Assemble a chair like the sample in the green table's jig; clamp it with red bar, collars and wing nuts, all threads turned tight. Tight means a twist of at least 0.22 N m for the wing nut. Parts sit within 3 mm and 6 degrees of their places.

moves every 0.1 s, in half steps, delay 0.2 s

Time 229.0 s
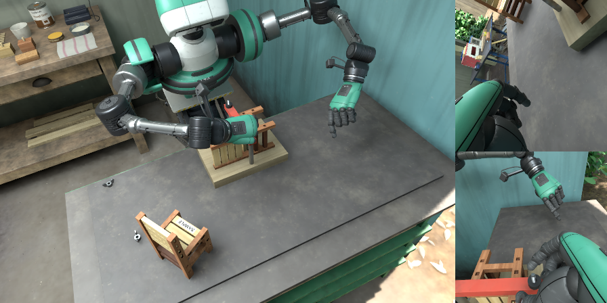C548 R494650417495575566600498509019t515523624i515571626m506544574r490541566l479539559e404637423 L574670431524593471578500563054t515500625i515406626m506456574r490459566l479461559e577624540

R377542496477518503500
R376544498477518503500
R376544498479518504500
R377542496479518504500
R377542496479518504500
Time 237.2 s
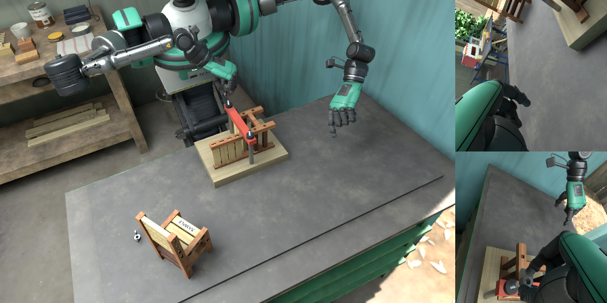C548 R486649456499600500600501498005t515532625i516559625m507545563r490542556l478542551e380608435 L574670431523593471578500563054t515500625i515406626m506456574r490459566l479461559e574605538

hold
hold
R500504500497500501500
R500510500497500503500
R501512503497500503500
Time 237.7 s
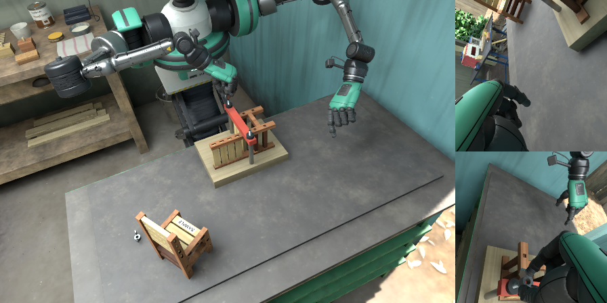C548 R486651456500600500600500498005t515532625i516559625m507545563r490542556l478542551e379609435 L574670431523593471578500563054t515500625i515406626m506456574r490459566l479461559e574605538

R501508503
R500506500
R500506500
R500508500
R500508500
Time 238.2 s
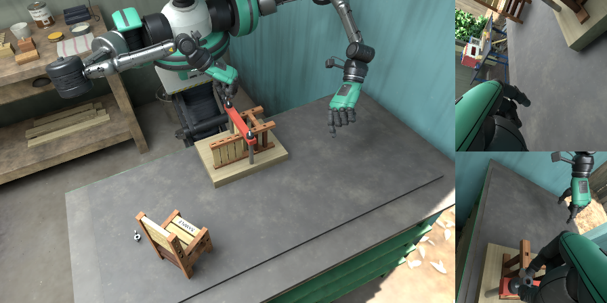C548 R486653456498600498600502498005t515532625i516559625m507545563r490542556l478542551e381609434 L574670430523593471578500563054t515500625i515406626m506456574r490459566l479461559e574605538

R500508500
R500510500
R500510500
R500510500
R500508500
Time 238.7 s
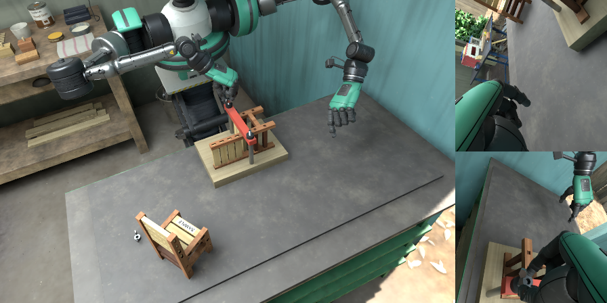C548 R486655456498600498600502498005t515532625i516559625m507545563r490542556l478542551e381610434 L574670431523593471578500563054t515500625i515406626m506456574r490459566l479461559e574605538

R500506500
hold
R500502500
R500500500
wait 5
Rt502511497i502490497r500501500
Rt500504499i500497499r500501500
Rt500499500i500501500r500499500
Rt500499500i500501500r500499500
Rt500498500i500502500
Rt500498500i500502500
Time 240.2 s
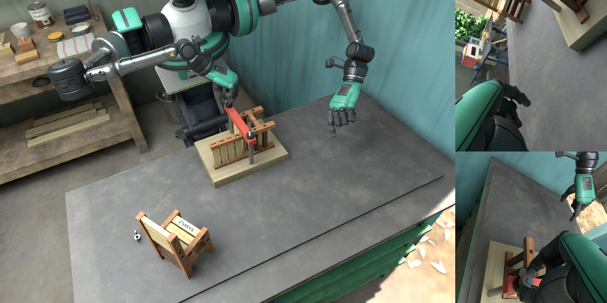C548 R486657456498600498600502498006t515531625i516559626m507545563r490543556l478542551e381611434 L574670431523593471578500563054t515500625i515406626m506456574r490459566l479461559e574605538

Rt500495500i499506500m500500502r500500501l500499501
Rt500491500i499511500m500501504r500498503
Rt500489500i500514500m500499505r500499506l500499504
Ri500510500m500498507r500499504l501497505
Rm499498507r500500503l501498506
Rr500500502
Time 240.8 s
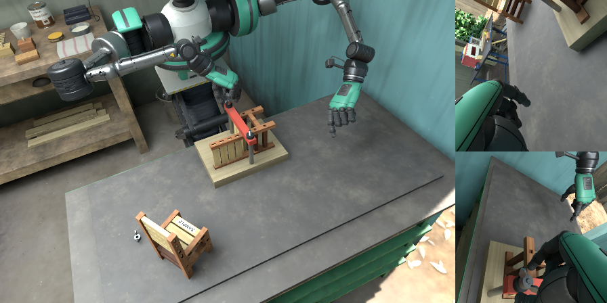C548 R486657456498600498600502498024t515520625i515573626m507545567r491540560l478541553e381611434 L574670430523593471578500563054t515500625i515406626m506456574r490459566l479461559e574605538

Rm500500503l500500503
Rr500500502
R497498497m500500501r500500502
R484492486501500498500
R469486477502500496500r500500502
R465490476
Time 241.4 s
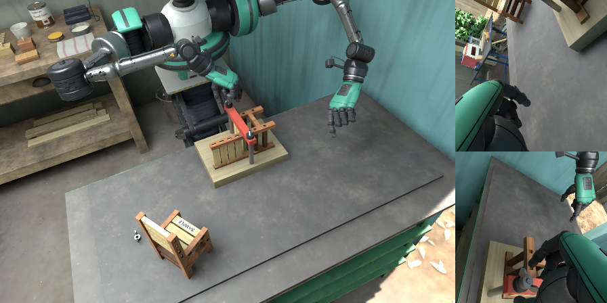C548 R486657456498600498600502498028t515517625i515576626m506543574r491540564l478539559e380611434 L574670430523593471578500563054t515500625i515406626m506456574r490459566l479461559e574605538

R469496482
R471500491
R471500500
R474500510
R477500518
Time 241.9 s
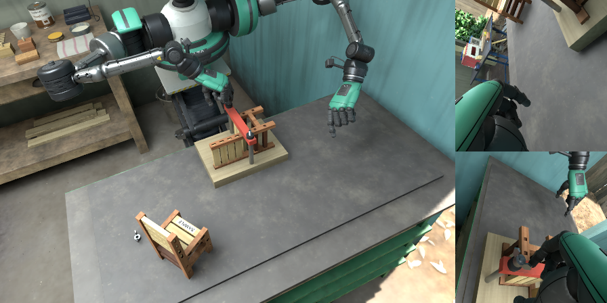C548 R479655452500600499600500498028t515517625i515576626m506543574r491540566l478539559e371613438 L574670430523593471578500563054t515500625i515406626m506456574r490459566l479461559e574605538

R482500525i500496499
R491500529i501495499
R501500531i501495499
R512500532i502496500
R521500527
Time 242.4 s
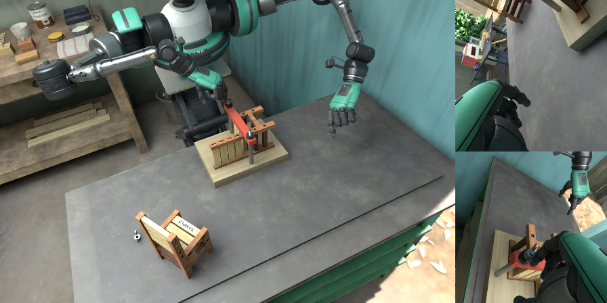C548 R474655455500600499600500498029t515517625i514579625m506543574r491540566l478539559e366614440 L574670430523593471578500563054t515500625i515406626m506456574r490459566l479461559e574605538

R526500520i501499501e532486486
R519500511
Ri500503501
Ri500504500
Rt500500499i500505500
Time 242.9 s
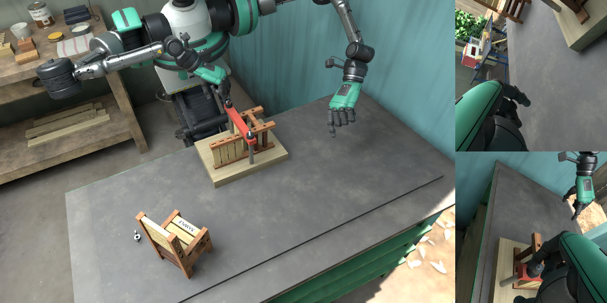C548 R477655461500600499600500498025t515517625i516572625m506543574r491540566l478539559e372611437 L574670430523593471578500563054t515500625i515406626m506456574r490459566l479461559e574605538

R503500497i499506500
R516500494
R528498491502500501500i499506500
R529498480
R522500470i499506500
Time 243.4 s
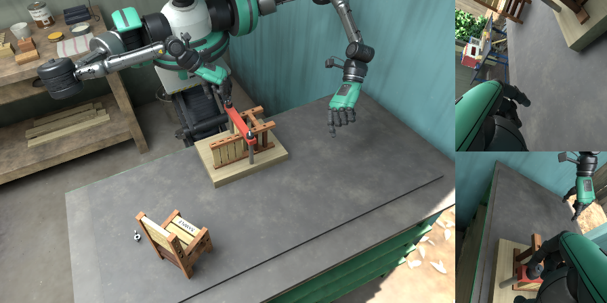C548 R479655461500600499600500498026t515517624i516574625m506543574r491540566l478539559e373611437 L574670431524593471578500563054t515500625i515406626m506456574r490459566l479461559e574605538

R507500464
R492500464i499503501
R478500471
R470500480i499498500
R463500495i499495500
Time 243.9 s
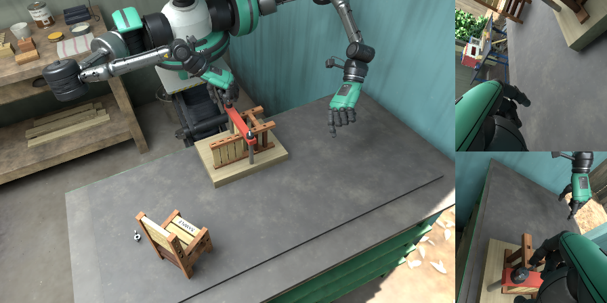C548 R483655454500600500600500498030t515517624i515581625m506543574r491540566l478539559e375612436 L574670431523593471578500563054t515500625i515406626m506456574r490459566l479461559e574605538

R462500507i500494500
R470500519i501493500
R478500530i501492499
R493500536i501492499
R505500537i501493499
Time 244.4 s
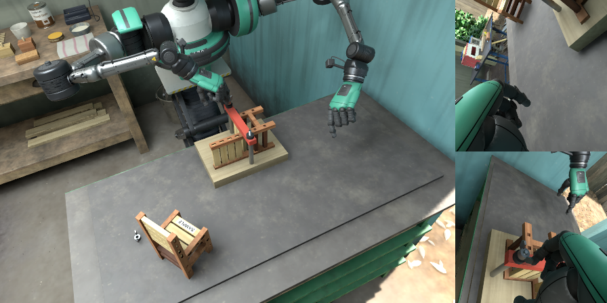C548 R475655453500600500600500498030t515517624i514581626m506543574r491540566l478539559e367614439 L574670430523593471578500563054t515500625i515406626m506456574r490459566l479461559e574605538

R520500533500498500500i502495500e530486487
R530500526
R536500512
R538500499i500502500
R532502481i500505500
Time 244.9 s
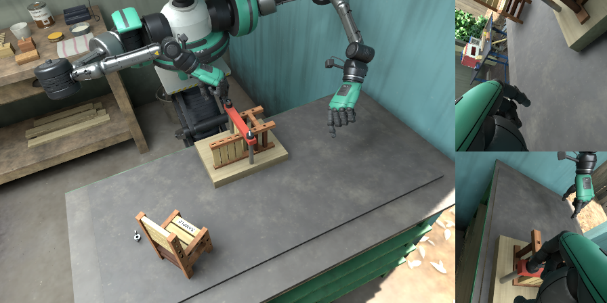C548 R477655460500600500600500498025t515517624i515571625m506543574r491540566l478539559e370612438 L574670430523593471578500563054t515500625i515406626m506456574r490459566l479461559e574605538

R522502470i499506501
R509500465i499508501
R497500463i499507501
R482500468i499505500
R469500475i499502500
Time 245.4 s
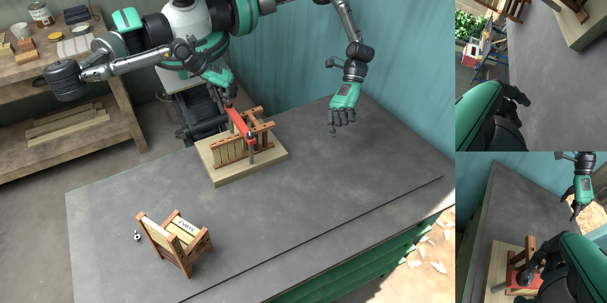C548 R483656457500600500600500499026t515517624i516572625m506543574r491540566l478539559e376612435 L574670431523593471578500563054t515500625i515406626m506456574r490459566l479461559e574605538

R463500490
R463500503i499498500
R470500517i499496500
R477500527i500494500
R489500535i501492500e496488505
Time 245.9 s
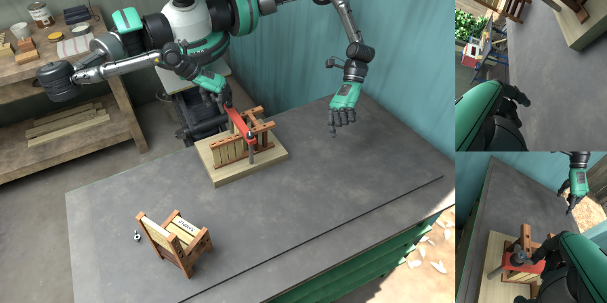C548 R477656452500600500600500499031t515517624i515582626m506543574r491540566l478539559e368614439 L574670430523593471578500563054t515500625i515406626m506456574r490459566l479461559e574605538

R503500538e511488496
R517500536i502492499e525490487
R528500530
R536502514
R538500499i501502500
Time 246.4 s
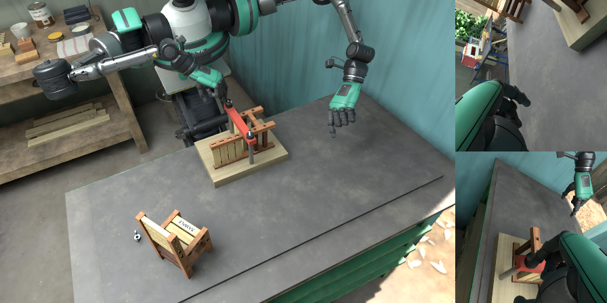C548 R475655459500600500600500498027t515517624i514574625m506543574r491540566l478539559e368613439 L574669430523593471578500563054t515500625i515406626m506456574r490459566l479461559e574605538

R533500484i500504501
R525500474i500506501
R511500465i499507501
R498500464i499506501
R484500467i499506501
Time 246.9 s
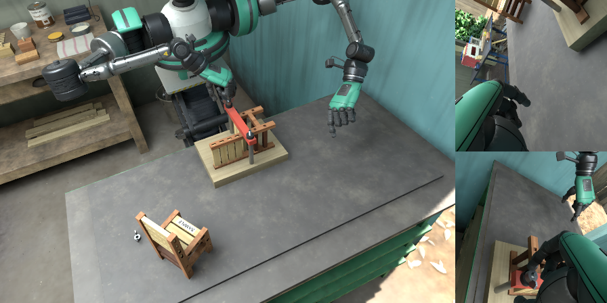C548 R483656458500600500600500498025t515517624i516572625m506543574r491540566l478539559e376612435 L574670431523593471578500563054t515500625i515406626m506456574r490459566l479461559e574605538

R472500474i499503500
R464500488
R462500501i499498499
R467502516i499495500
R475502526i500493500
